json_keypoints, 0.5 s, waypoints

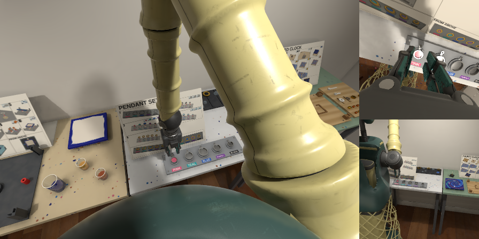R 508 -95 930, 0 0 -100, 4 -100 0, 32. Base. Head -16 51. Camera 123 -20 1637, 60 -18 -78, -28 -96 0
{"arm": {"points": [507.8, -95.4, 1049.6, 506.9, -69.1, 929.7, 509.1, -121.1, 929.5]}, "base": [0.0, 0.0, 0.000], "head": [-0.282, 0.892]}

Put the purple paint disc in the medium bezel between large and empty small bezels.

{"arm": {"points": [610.4, -95.7, 1211.5, 597.4, -51.0, 1096.4, 626.2, -107.7, 1088.9]}}
